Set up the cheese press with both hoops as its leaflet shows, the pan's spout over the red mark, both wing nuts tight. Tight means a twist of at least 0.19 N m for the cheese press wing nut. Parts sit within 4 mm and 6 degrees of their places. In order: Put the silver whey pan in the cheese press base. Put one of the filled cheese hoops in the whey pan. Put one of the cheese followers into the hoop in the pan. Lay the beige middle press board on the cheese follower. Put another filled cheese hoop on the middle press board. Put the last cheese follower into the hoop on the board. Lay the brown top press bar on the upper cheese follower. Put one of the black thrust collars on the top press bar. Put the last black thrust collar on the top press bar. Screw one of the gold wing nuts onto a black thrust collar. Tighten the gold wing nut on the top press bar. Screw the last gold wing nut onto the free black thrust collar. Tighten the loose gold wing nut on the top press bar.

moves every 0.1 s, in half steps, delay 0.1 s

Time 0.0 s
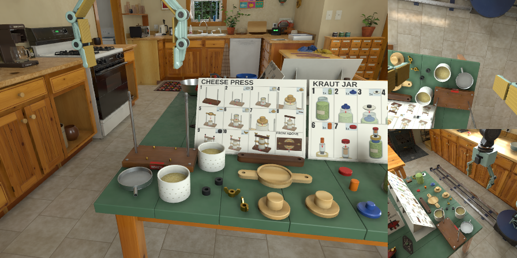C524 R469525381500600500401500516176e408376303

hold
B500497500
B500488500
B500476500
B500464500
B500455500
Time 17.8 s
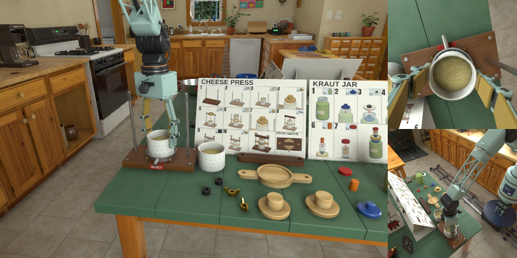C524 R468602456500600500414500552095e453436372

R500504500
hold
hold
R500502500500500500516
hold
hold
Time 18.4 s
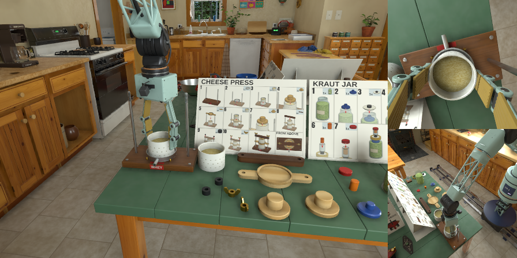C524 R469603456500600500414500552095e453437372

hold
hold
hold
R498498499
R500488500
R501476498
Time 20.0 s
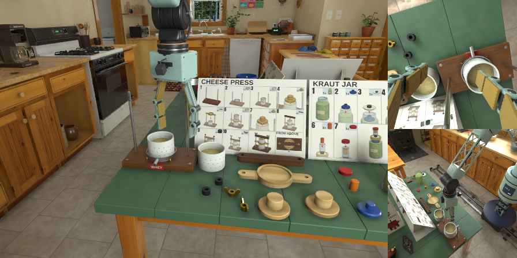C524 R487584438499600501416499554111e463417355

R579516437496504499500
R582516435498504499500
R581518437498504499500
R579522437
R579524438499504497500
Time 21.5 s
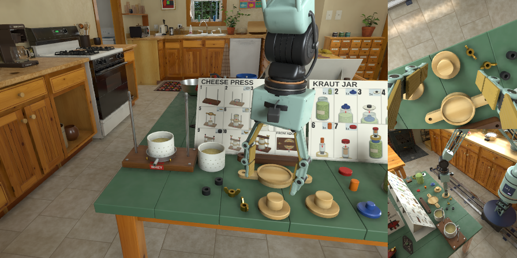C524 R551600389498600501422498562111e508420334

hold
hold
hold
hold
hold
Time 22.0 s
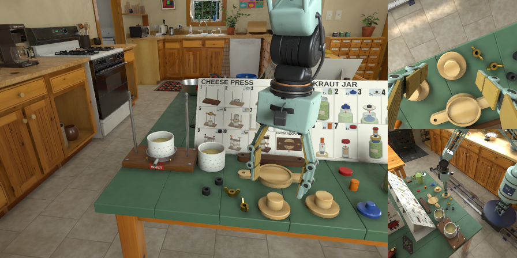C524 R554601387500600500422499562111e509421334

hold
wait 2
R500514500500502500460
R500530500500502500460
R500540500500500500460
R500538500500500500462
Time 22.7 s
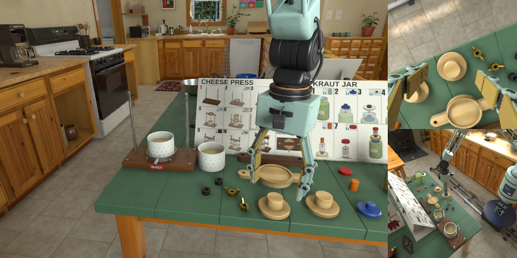C524 R553604387500600500422500563103e510423335

R500532500
R500526500
R500512500
R500504500
hold
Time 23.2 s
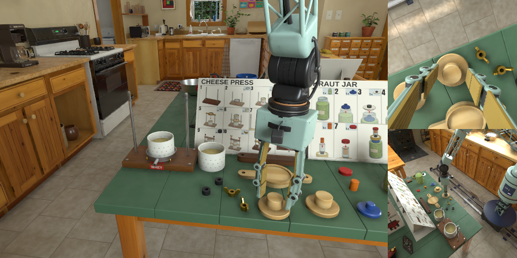C524 R554612387499600500422500563065e513428338

hold
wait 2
R500500500500500500460
R500500500500500500460
R500500500500500500460
R500500500500500500460
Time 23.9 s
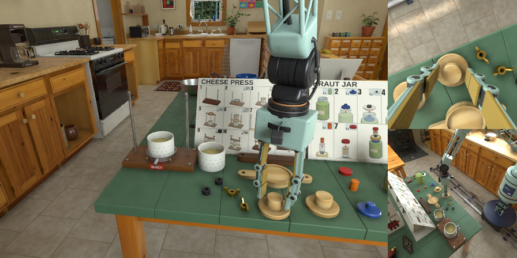C524 R553612387500600500422500563055e513428338

R500500500500500500460
R500500500500500500490
R500492500500500500490
R500476500500500500490
R491454507
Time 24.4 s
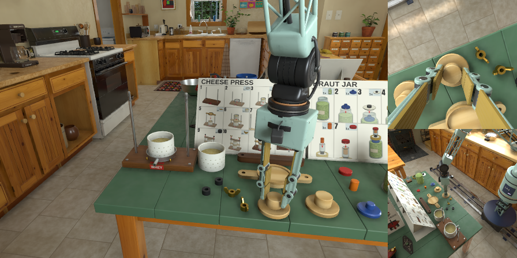C524 R553611387500600500422500563042e513428338

R472430520
R453422532
R439426542
R428442549
R418454552
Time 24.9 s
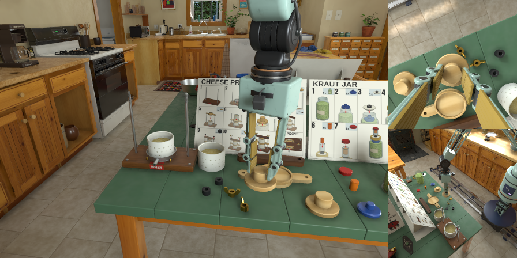C524 R542592395501600500422500563042e501416335

R414462557
R414470559
R414478559
R413480561501502503500
R411482562
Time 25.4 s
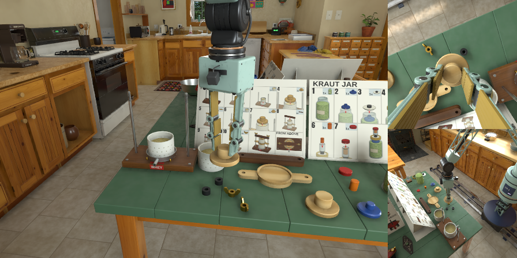C524 R519584410501600499423501563042e484410341

R411484562
R412486563
R414486563
R416490566
R417494568
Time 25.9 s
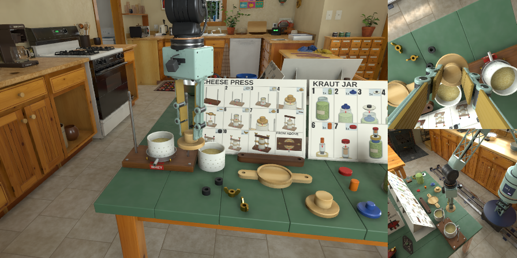C524 R497580425501600499423501564042e468411348

R421500574
R428508579501498503500
R436518581
R442526581
R455528567
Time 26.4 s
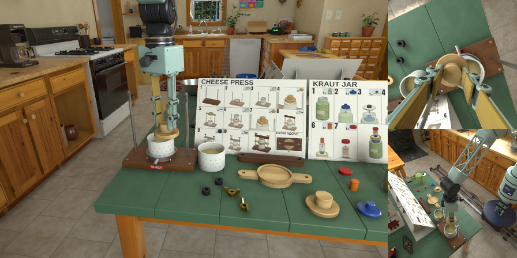C524 R476580446500600498423502563042e455420360

R473524541
R487514519
hold
hold
hold
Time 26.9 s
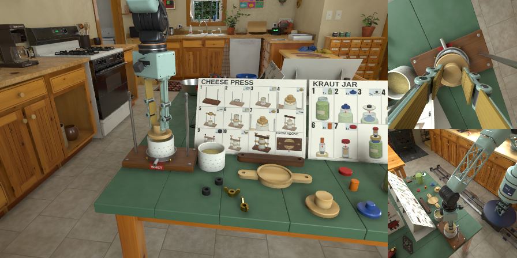C524 R468585456500600499422500563042e452427366

R502500501
hold
hold
R500502500
R500506500
R500510500
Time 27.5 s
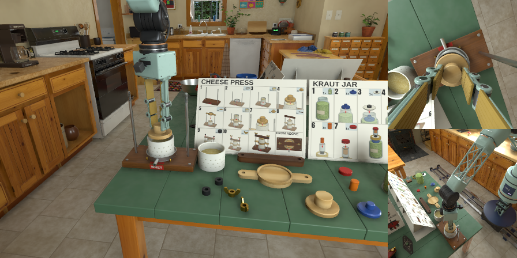C524 R468586456500600500422500563042e452427366

R502512501
R502514501
R500518500
R498524499
R500526500
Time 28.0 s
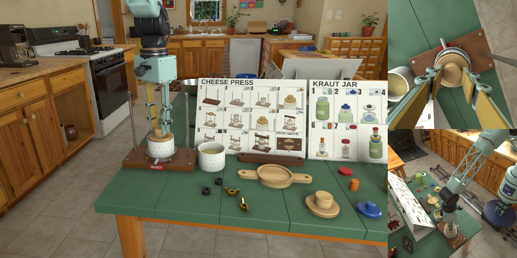C524 R469589456500600499422500563042e452429367

R500522500
R500512500
R500504500503500499500
hold
hold
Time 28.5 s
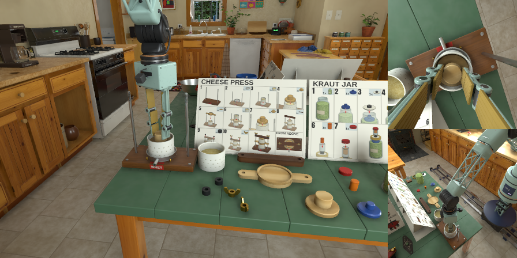C524 R469594456500600500422500563042e453431369

R500502500500500500540
R500502500500500500540
R500502500500500500540
R500500500500500500540
R500500500500500500540
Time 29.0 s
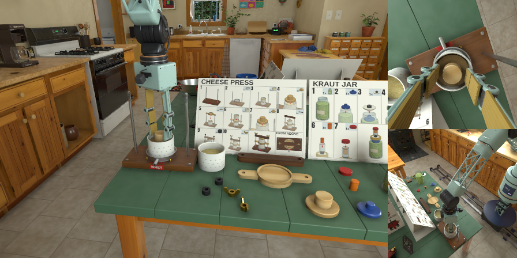C524 R469594456500600500422500563068e452431369

R500500500500500500540
R500500500500500500540
R500500500500500500540
hold
hold
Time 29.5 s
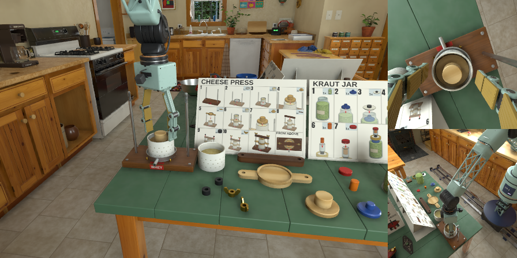C524 R469594456500600500422500563116e452431369

hold
hold
R500498500
R500492500
R501486496
R510480489
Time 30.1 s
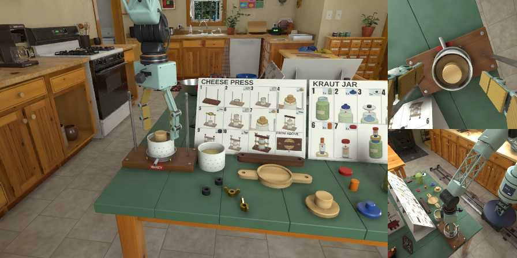C524 R469593456500600500422500563128e452431369

R523476476
R543470456
R560466438
R571466430499502502500
R575472431
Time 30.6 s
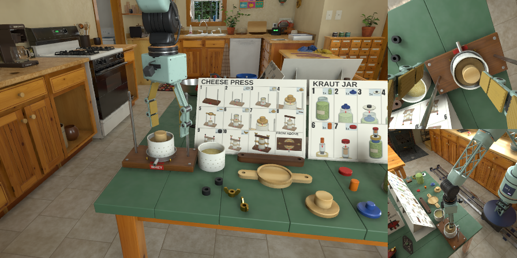C524 R479585445500600501423499563128e457422361

R579478432496504501500
R584482436496504499500
R590494442496506499500
R596504451496508499500
R598520462496510499500
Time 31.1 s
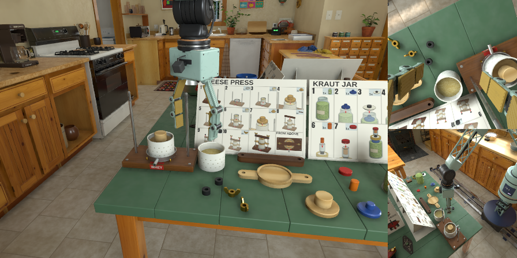C524 R503581428499600501425499567128e471413350

R598530473498514499500
R599538484499514497500
R598542492499514497500
R599542496499516497500
R602540500499518496500
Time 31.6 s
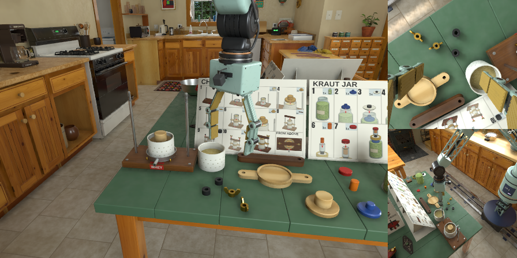C524 R530590423498600500434499575128e489421349

R599542501501518496500
R598546505501516496500
R595548506501516496500
R588548508501516496500
R570538505502512494500
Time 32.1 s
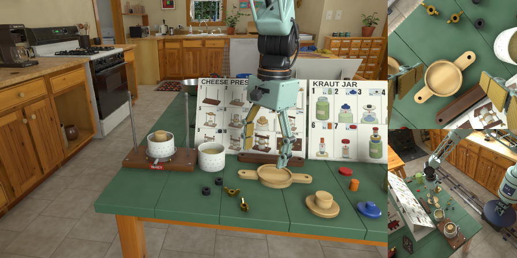C524 R556602424498600499447500585128e506438351

R545526503502508494500
R520512503
hold
R499500502
hold
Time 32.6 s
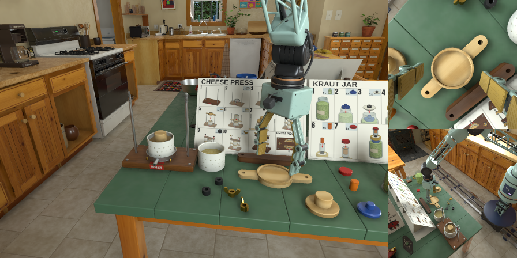C524 R565607424499600499452500588128e513446352

R499502502
R499510502
R500520500
R500532500
R500540500
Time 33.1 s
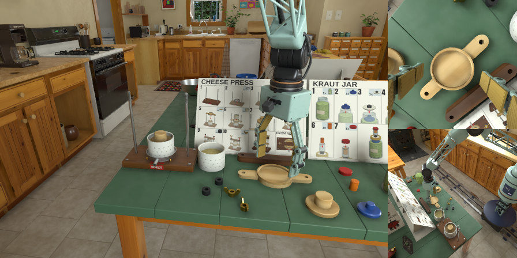C524 R565610424500600500452500588128e513446353

R500540500
R500532500
R500524500
R500520500
hold
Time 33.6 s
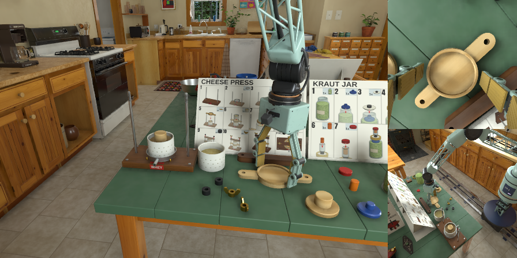C524 R565619424500600499452500588128e514453355

hold
hold
hold
R500500500500500500460
R500500500500500500460
R500500500500500500460
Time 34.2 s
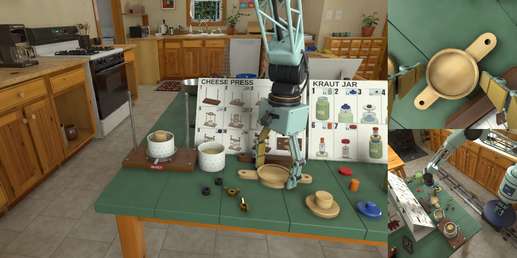C524 R565619424500600500452500588128e514453355

R500500500500500500460
R500500500500500500490
R500500500500500500490
R500498500500500500490
R500486500
R497470501
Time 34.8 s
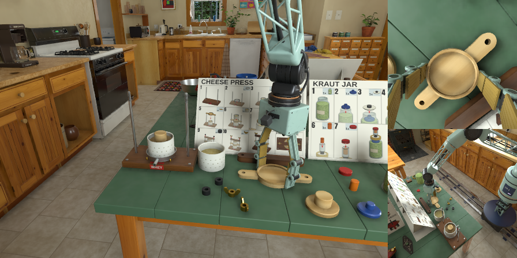C524 R565619424500600500452500588112e514453355

R487440502
R473418505
R461406508
R452412509
R445416511
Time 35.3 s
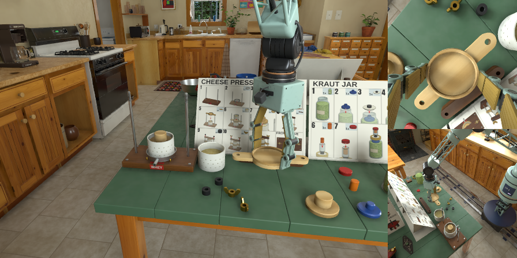C524 R558600426501600501452500588112e508440352

R441416511
R438418514
R436420514499502504500
R435422516
R433424517
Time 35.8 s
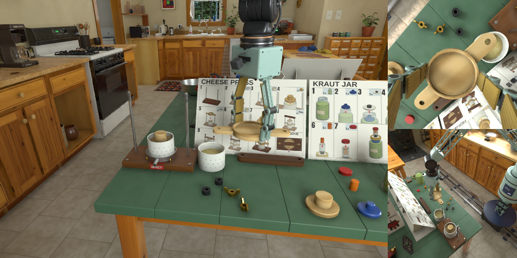C524 R542578429501600501453500588112e494423347

R430428520
R429430522
R426432523
R424434524
R422440528
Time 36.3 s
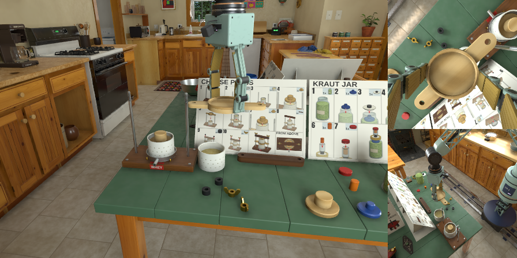C524 R522558434501600501453500588112e480411343

R417446530
R413456535
R413464537
R410478540
R407492542
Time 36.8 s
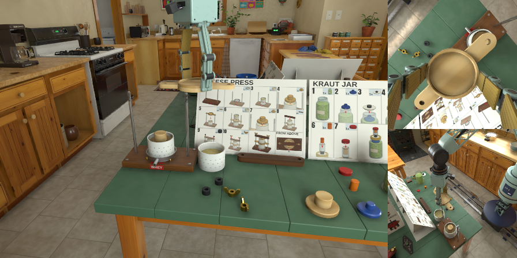C524 R499545443501600500453500588112e466406343

R406502544
R409510542
R415522538
R425528533501498503500
R447524524
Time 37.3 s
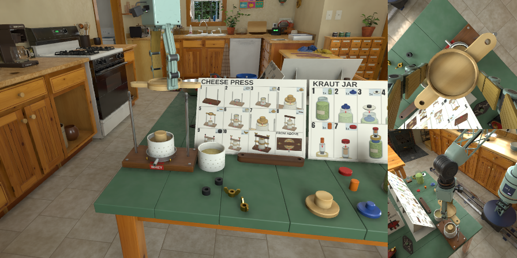C524 R474548453501600499453501588112e453409351

R472516514
R490506505
hold
hold
hold
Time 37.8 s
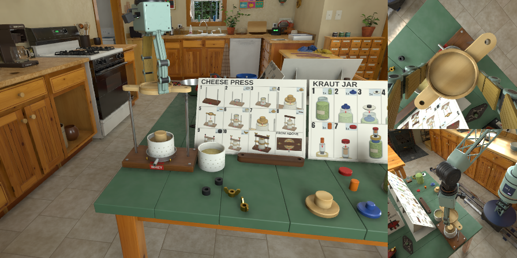C524 R468551456500600500452500588112e450411354

hold
R500502500
R500504500
R500506500
R501510498
R501516498
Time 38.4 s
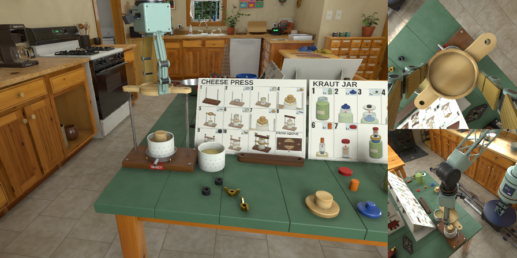C524 R468552456500600500452500588112e450412354

R500522500
R500538500
R500558500
R500568500
R500566500
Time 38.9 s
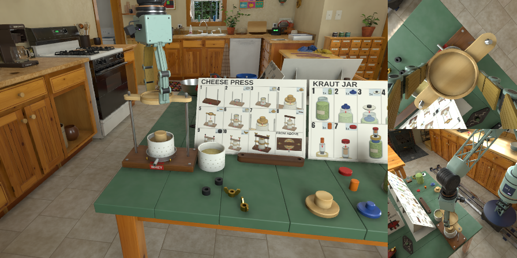C524 R469562456499600499452500588112e450416357

R500566500
R500566500
R498566499
R500564500
R500554500
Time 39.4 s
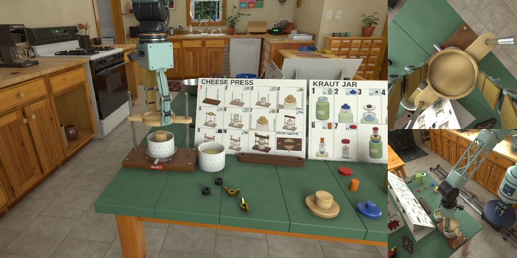C524 R468580456499600499452500588112e452424364

R500540500
R500522500
R501512498
hold
R500502500
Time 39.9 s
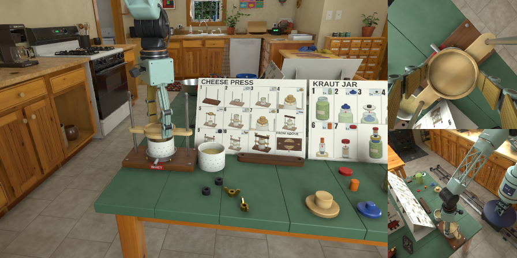C524 R469590456500600500452500588112e452429368

hold
hold
R500500500500500500516
hold
hold
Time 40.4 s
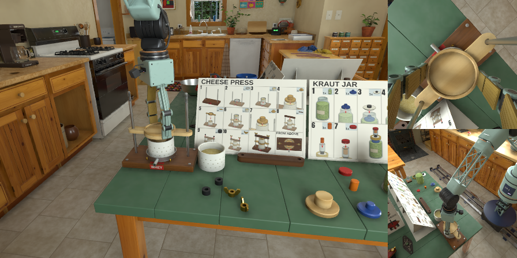C524 R469591456500600500452500588113e452429368

hold
R500498500
R500488500
R500472500
R507446498
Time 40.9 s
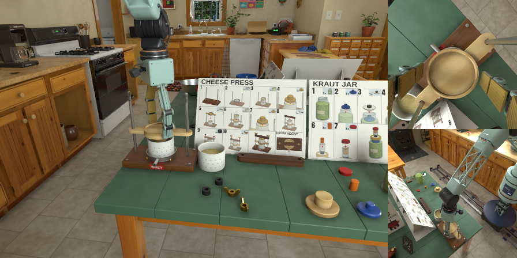C524 R469590456500600500452500588128e452429367

R518424498500502500500
R535408497500504500500
R550410496498504499500
R570424495497506501500
R585440494497508501500
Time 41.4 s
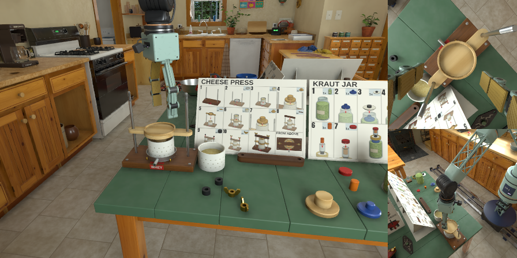C524 R475569455500600501454499589128e455419359

R596468491498508499500
R601496491500506500500
R598532487500506500500
R588558484498506499500
R566578481499504497500
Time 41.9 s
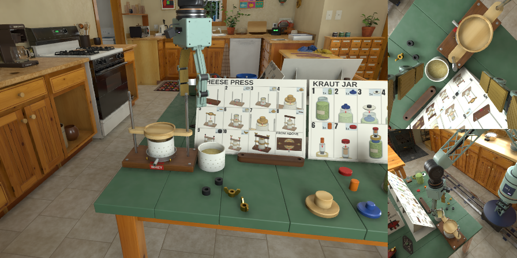C524 R501563453499600500460499592128e469420356

R548592477501504496500
R532598475501504496500
R522596478501504496500
R512578483
R508550488
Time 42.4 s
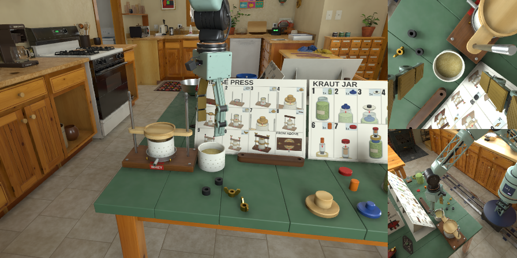C524 R513588447499600499463500593128e479431361

R503522492
R501508498
hold
R500500500500502500500
hold
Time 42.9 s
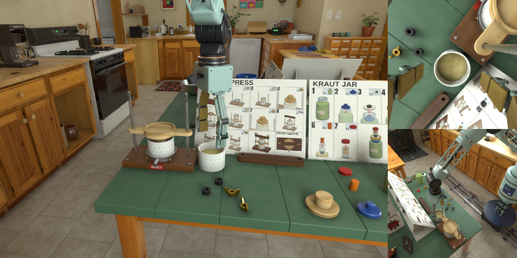C524 R514594446500600500464500593128e480434362

R500502500500500500488
R500516500
R500530500
R500540500
R500540500
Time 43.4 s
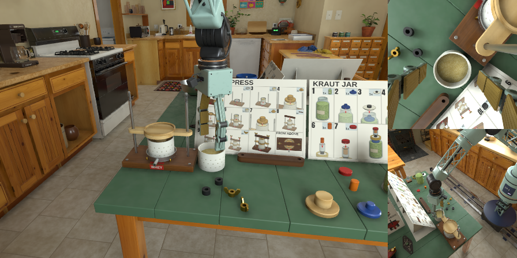C524 R514598446500600500464500593116e480436364

R500542500
R500542500
R500532500
R500524500
R500514500
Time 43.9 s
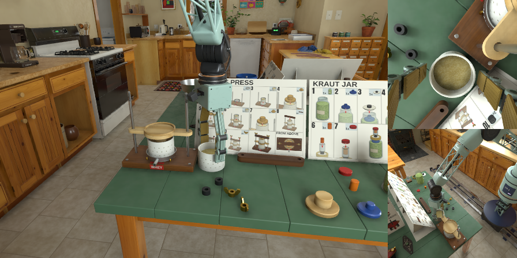C524 R514608446500600500464500593116e482442367

hold
hold
hold
hold
R500500500500500500460
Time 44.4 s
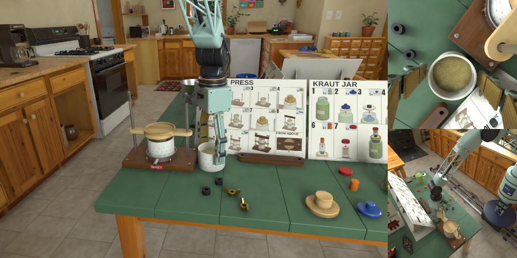C524 R514610446500600500464500593116e482443368

R500500500500500500460
R500500500500500500460
R500500500500500500460
R500500500500500500460
R500500500500500500490
R500496500500500500490
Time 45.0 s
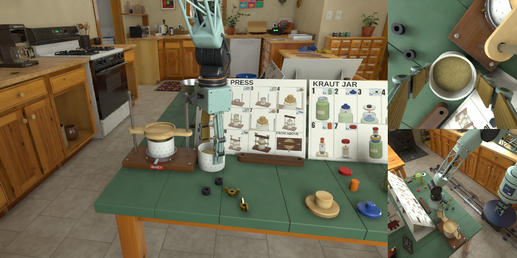C524 R514610446500600500464500593095e482443368

R500486500500500500490
R502468494
R505450485
R505432468
R500418451
